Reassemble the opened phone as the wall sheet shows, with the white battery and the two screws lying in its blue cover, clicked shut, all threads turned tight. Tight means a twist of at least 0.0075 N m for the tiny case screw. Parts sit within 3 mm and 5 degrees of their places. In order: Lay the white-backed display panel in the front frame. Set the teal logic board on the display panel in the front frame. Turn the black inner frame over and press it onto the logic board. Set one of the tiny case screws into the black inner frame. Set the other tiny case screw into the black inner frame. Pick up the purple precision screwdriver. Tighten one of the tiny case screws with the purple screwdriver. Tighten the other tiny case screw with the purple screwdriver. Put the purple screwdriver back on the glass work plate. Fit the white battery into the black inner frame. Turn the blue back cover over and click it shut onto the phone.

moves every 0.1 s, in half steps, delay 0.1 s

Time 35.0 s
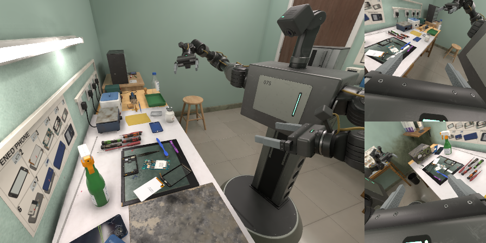C529 R506552489491539408403517517110e570553579 L567573365443526578580497560110e651592286

hold
R500496500 L500496500
R500488500e500488500 L500488500e500488500
R500474500e500472500 L500474500e502474501
R500462500e500458500 L500462500e502460501
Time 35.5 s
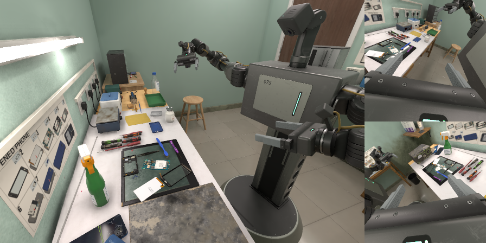C529 R506550489491539408403517517110e570552579 L567571365443526578580497560110e651591286

R501452498e500452500 L500452500e500452500
R501444498e497450500 L500444500e497446497
R500440500e497450500 L501440498e495446496
R500450500e498456499 L501452498e498454499
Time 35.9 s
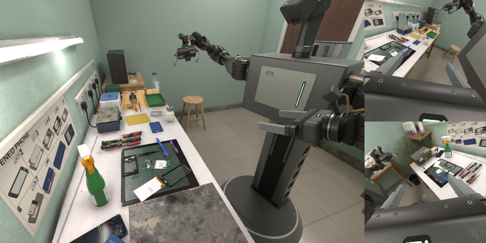C529 R506539489491539408403517517110e569542579 L567561365443526578580497560110e650581286

R500460500e500460500 L500460500e500460500
R500462500e500460500 L500462500e500460500
R500462500e500460500 L500460500e500462500
R500460500e500462500 L500460500e500462500
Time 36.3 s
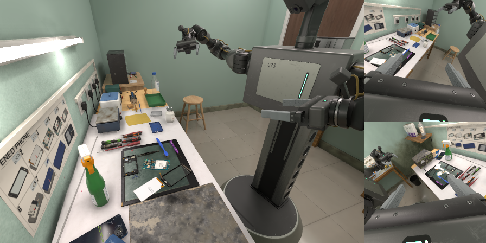C529 R506530489491539408403517517110e569533579 L567552365443526578580497560110e650572286

R500462500e500462500 L500462500e500462500
R500462500e500462500 L500462500e500462500
R500462500e500462500 L500462500e502462501
R500458500e500458500 L500458500e502458501
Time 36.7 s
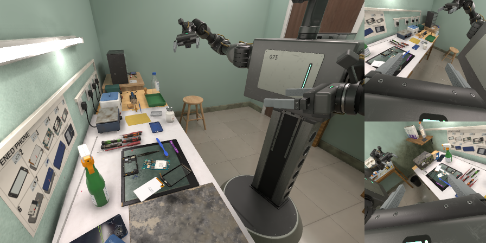C529 R506522489491539408403517517110e569525579 L567544365443526578580497560110e650564286

R502456501e502456501 L500456500e500456500
R502458501e503456500 L500458500e500458500
R500468500e504460501 L500468500e504464501
R500482500e503472500 L500482500e506476502
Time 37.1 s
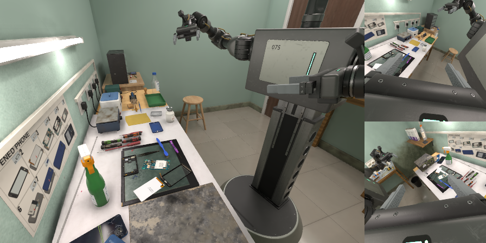C529 R506513489491539408403517517110e569516579 L567535365443526578580497560110e650555286

R500492500e502488501
hold
hold
hold
hold
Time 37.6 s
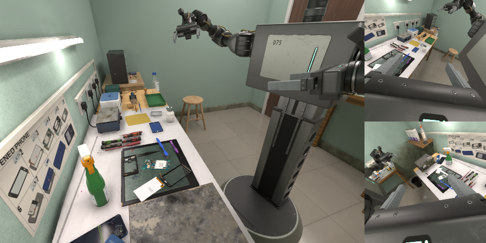C529 R506512489491539408403517517110e570513579 L567534365443526578580497560110e651552286

B500500503
B500500516
B500500534
R500498494 L503500497 B500500551
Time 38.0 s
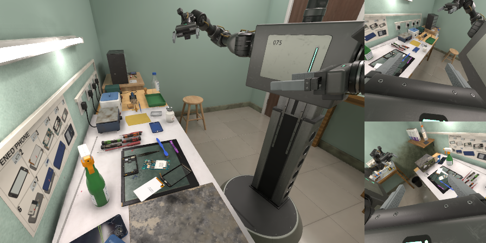C529 R504512486493539408403517514110e568513578 L569533363441526576579497562110e653552287

B500500557
B500500554
B500500541
B500500524
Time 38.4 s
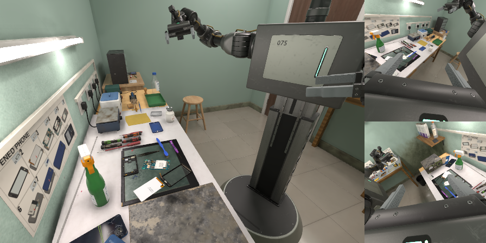C529 R499512464508539408401517499110e547513566 L582534353430526566568497573110e677552292

hold
R499500504 L497498503
hold
hold
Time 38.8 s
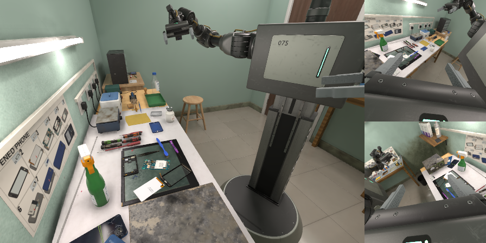C529 R498512462510539409402517496110e541513562 L584533353428526564566497575110e683552294

hold
R497514485502504494462
R492532467503508487500
R487552444506512478500
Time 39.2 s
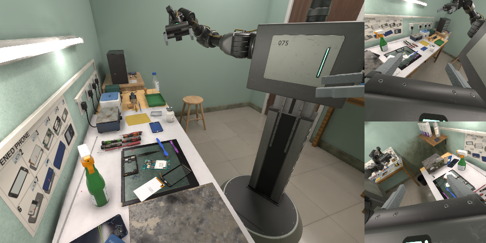C529 R498514459510540409402520498099e541513562 L584533353428526564566497575110e683552294

R483566427507514474500
R483580416509516471500
R481584412513520469500
R479588411519520472500
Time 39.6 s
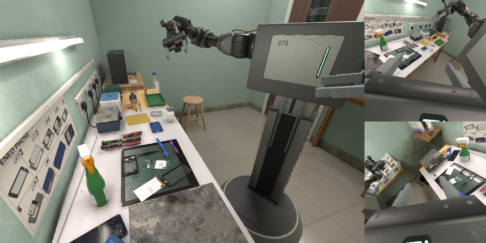C529 R494528444508543410408538510072e531513558 L584533353428526564566497575110e683552294

R479588411521520476500
R479590411524520478500
R478590412524520481500
R478590412526520485500
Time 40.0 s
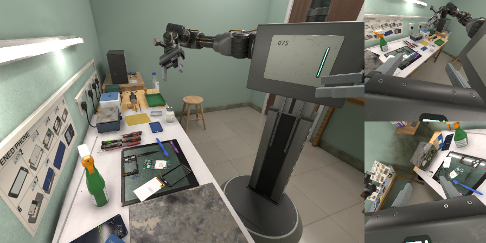C529 R490546426505555417419550529072e511515545 L584533353428526564566497575110e683552294

R480590414529520491500
R478590415530520496500e413528374
R477588414528520501500
R477588414529518506500
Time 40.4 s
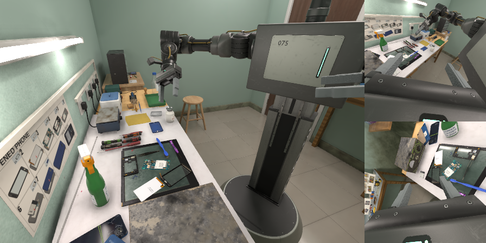C529 R486565408498570429427548549072e492521522 L584533353428526564566497575110e683552294

R477588414528518511500
R475588415527516515500
R474588414524514521500
R474586414522514527500
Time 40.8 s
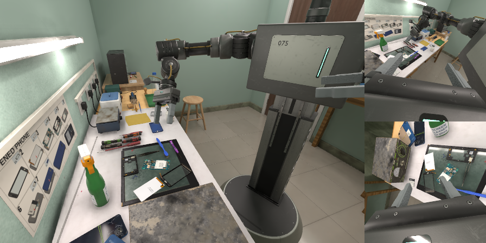C529 R481584390485582444431531565072e481527493 L584533353428526564566497575110e683552294

R473582415519512530500
R476578418515510532500e511532372
R478570428511508530500
R481560446509504523500
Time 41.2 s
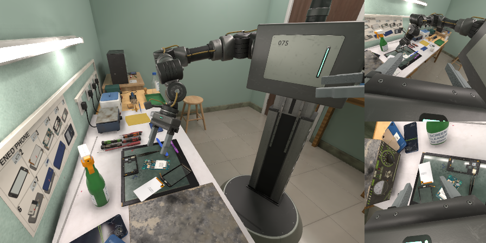C529 R476600373465583457432509572072e481534464 L584533353428526564566497575110e683552294

R483552464505502515500
R487538481
R491526492
R494514498
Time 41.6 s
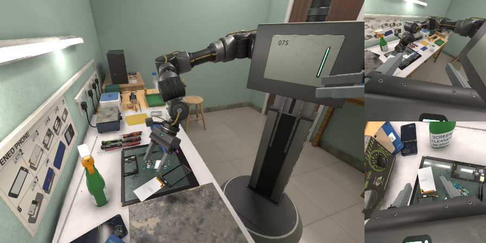C529 R473610366457581460432500574072e484540452 L584533353428526564566497575110e683552294

R498508499
hold
hold
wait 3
R497520495
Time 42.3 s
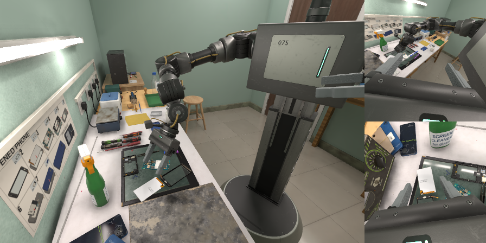C529 R472612365457581460432500574072e484541452 L584533353428526564566497575110e683552294

R492542488
R487564481
R484570478
R486562483500500503500
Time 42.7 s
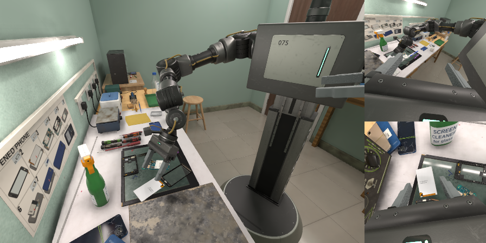C529 R471619363457581460432500574072e486545450 L584533353428526564566497575110e683552294

R491548487
R494532489
R495524493
R497512497
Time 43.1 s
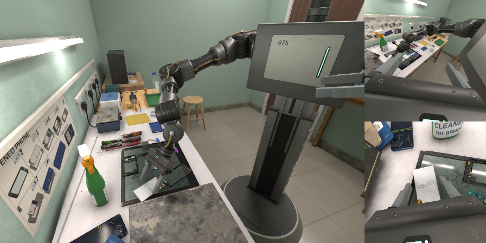C529 R468629360456580460432499574072e489551447 L584533353428526564566497575110e683552294

R497506500
hold
R500502500500500500497
hold
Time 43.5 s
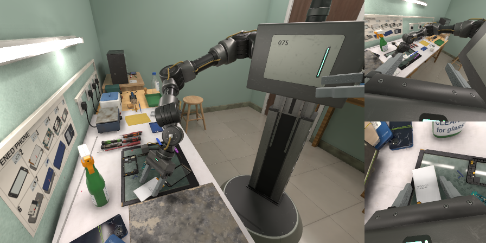C529 R468632359456580460432500574072e489552447 L584533353428526564566497575110e683552294

R498502499500500500496
hold
R497502500500502500497
hold
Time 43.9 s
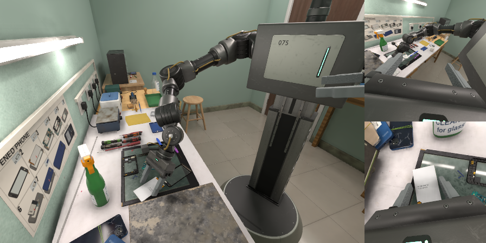C529 R468632359456580459432500574068e489552447 L584533353428526564566497575110e683552294

R499502502500500500497
hold
R500502500500500500497
hold
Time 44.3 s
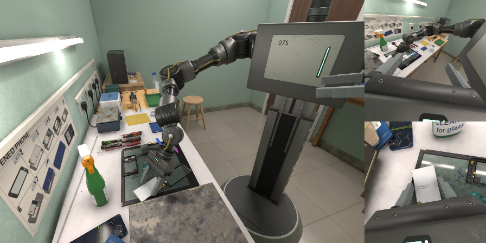C529 R468632359456580460433500574062e489552447 L584533353428526564566497575110e683552294

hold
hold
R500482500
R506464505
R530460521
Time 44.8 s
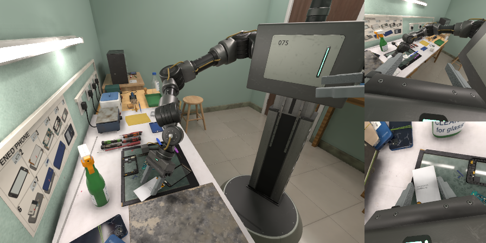C529 R468631360456580460433500574060e489552447 L584533353428526564566497575110e683552294

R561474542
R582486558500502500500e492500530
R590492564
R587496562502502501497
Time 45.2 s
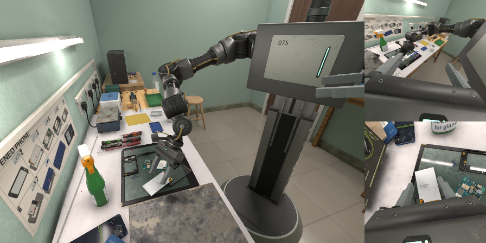C529 R478625367456580460433500574059e487550453 L584533353428526564566497575110e683552294

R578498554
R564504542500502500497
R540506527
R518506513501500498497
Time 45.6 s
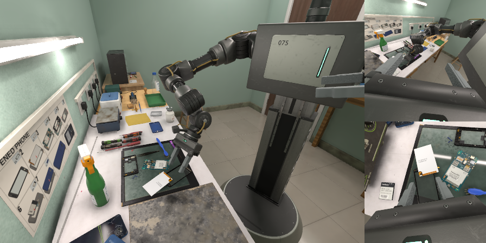C529 R494624378455580460434500575053e487553455 L584533353428526564566497575110e683552294

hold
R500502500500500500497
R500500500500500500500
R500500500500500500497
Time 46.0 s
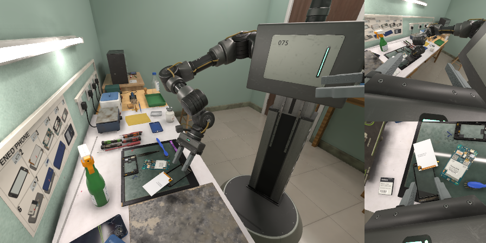C529 R497625380455580460434500575047e488554455 L584533353428526564566497575110e683552294

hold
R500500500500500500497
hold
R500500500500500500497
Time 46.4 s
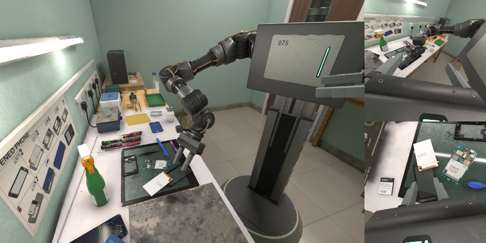C529 R497625380455580460434500575041e488554455 L584533353428526564566497575110e683552294

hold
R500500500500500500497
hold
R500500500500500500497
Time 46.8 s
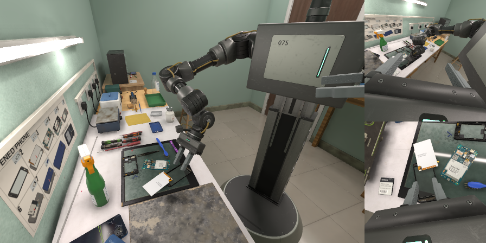C529 R497625380455580460434500575035e488554455 L584533353428526564566497575110e683552294

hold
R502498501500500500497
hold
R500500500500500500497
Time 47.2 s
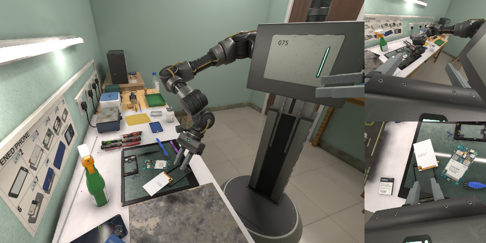C529 R497625380455580460434500575029e488554455 L584533353428526564566497575110e683552294

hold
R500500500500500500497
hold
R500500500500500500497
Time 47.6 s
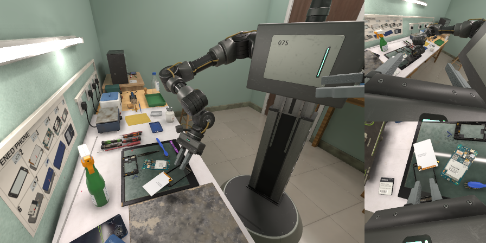C529 R497625380455580460434500575023e488554455 L584533353428526564566497575110e683552294

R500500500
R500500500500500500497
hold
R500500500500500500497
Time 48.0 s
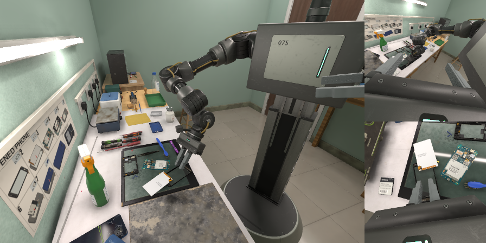C529 R497625380455580460434500575017e488554455 L584533353428526564566497575110e683552294

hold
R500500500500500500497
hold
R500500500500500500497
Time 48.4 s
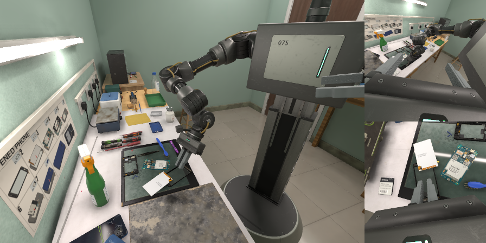C529 R497625380455580460434500575011e488554455 L584533353428526564566497575110e683552294

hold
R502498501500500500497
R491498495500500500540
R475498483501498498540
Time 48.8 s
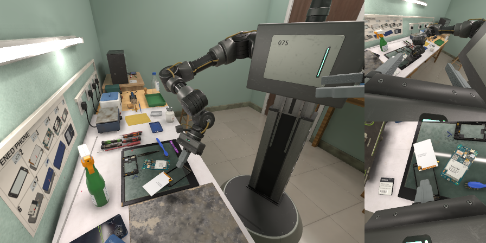C529 R497625380455580460434500575000e488554455 L584533353428526564566497575110e683552294

R455496472504496495540
R439494463505496494540
R436494461505496494540
R444494464502496494537
